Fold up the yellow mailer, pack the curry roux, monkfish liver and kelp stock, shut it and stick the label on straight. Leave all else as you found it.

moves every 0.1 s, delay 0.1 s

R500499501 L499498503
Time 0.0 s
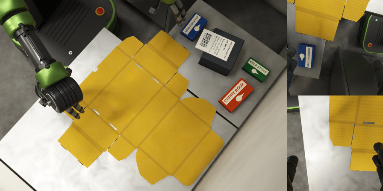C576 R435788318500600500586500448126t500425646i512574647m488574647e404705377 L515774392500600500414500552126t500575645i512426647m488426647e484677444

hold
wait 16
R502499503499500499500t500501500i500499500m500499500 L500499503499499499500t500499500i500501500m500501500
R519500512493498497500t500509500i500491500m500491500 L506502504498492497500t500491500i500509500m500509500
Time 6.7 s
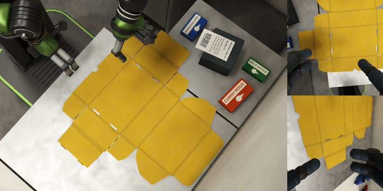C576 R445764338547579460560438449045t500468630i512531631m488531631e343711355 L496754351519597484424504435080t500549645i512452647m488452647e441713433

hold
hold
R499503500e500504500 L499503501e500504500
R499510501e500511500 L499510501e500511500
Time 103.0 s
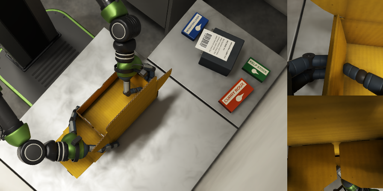C576 R464806301553556563424500565126t500415639i512585640m488588637e376735339 L503807336549580465436505423016t500518627i512485628m488485629e438736436

Lt500490495i500506498m500506498
Lt500489495i500506498m500507498
Lt500488494i500507498m500507497
Lm500508497
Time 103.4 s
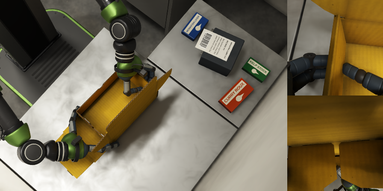C576 R464806301553556563424500565126t500415639i512585640m488588637e376735339 L503807336549580465436505423015t500518628i512486628m488486629e438736436

Lt500487493i500508497
Lm500509496
Lt500486492i500509496
hold
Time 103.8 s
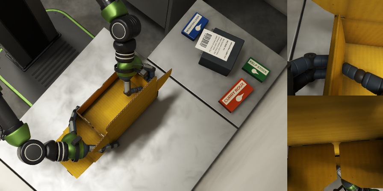C576 R464806301553556563424500565126t500415639i512585640m488588637e376735339 L503807336549580465436505423013t500517628i512487629m488486629e438736436

hold
hold
L500499501496500504500
L500499501493500507500
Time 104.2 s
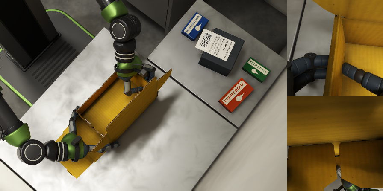C576 R464806301554556563424500565126t500415639i512585640m488588637e375735339 L503807336549580465436505423013t500517628i512487629m488487629e438736436

L500499501493500507500
L500499501495500505500
hold
hold
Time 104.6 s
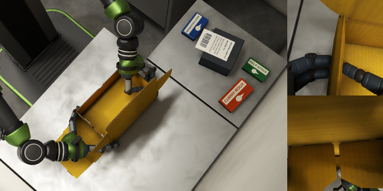C576 R464806301554556563424500565126t500415639i512585640m488588637e375735339 L503807336544580460436496423013t500517628i512488628m488486629e438736436

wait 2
L499500500t500487492i500506498m500508497
L499503500t500488493i500505498m500507497
L499506500t500489494i500504499m500506498
L499508501t500490494
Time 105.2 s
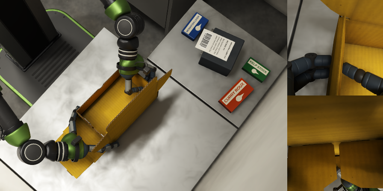C576 R464806301554556563424500565126t500415639i512585640m488588637e375735339 L503808336544580459436496423013t500517628i512487628m488486629e438736436

L499511501t500491495i500503500
L499513501m500506499
L499515502t500493497
L499516502i500504499m500505499
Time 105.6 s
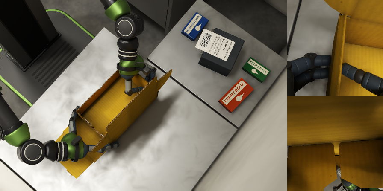C576 R464806301554556563424500565126t500415639i512585640m488588637e376734339 L503809336544580459437495423012t500515626i512487629m488485629e439736435

L499517502
L499518502t500495499i500503499
L499518502
hold
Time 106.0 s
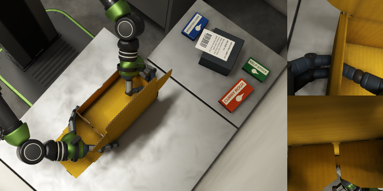C576 R463806301554556563424500565126t500415639i512585640m488588637e376734339 L503809336543581461437496422010t500513626i512487629m488486629e440736434

hold
L499517502
hold
hold
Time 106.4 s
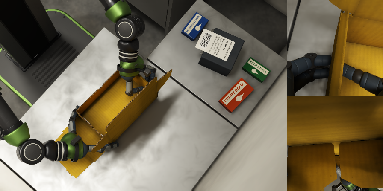C576 R463806301554556563424500565126t500415639i512585640m488588637e376734339 L503810336543582462438496422009t500513626i512487629m488486629e440736434

L499513502t500499499i500502499m500503499
L499510502t500501500i500501500m500501500
L499506502t500502500i500498500m500499500
L499503501t500502500i500497500m500497500
